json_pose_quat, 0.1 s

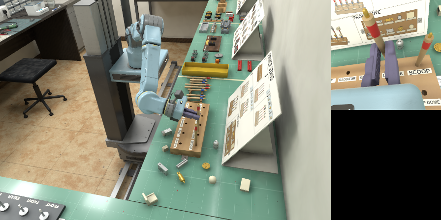R 484 -583 129, 97 -1 -26, -1 -100 1, 8. Base. Camera 588 -1319 743, -23 76 -61, 97 24 -7
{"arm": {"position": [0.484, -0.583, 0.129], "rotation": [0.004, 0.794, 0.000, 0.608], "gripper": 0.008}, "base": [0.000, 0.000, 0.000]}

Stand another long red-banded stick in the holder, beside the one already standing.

{"arm": {"position": [0.484, -0.583, 0.127], "rotation": [0.003, 0.793, -0.001, 0.609], "gripper": 0.000}}
